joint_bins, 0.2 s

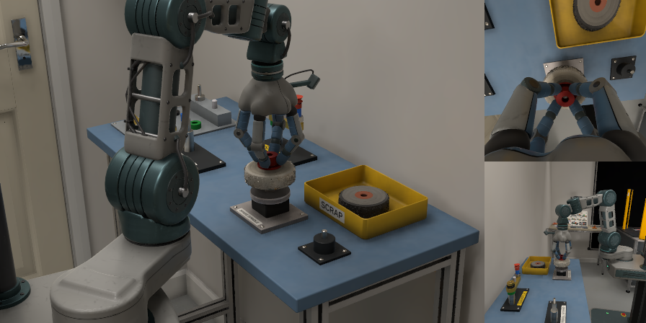R joints -39 8 6 106 0 68 168, 479 284 129, 0 0 -100, -72 -69 0, 27, tips 0 -23 156, 23 0 157, 0 23 156, -23 0 156. Torso joints 557. Base. Camera -142 -1010 746, 37 84 -40, 91 -41 -3

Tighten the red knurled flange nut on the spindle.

128 128 128 128 128 128 127 19 128 122 132 137 128 134 128 137 134 120 128 134 128 128 128 128
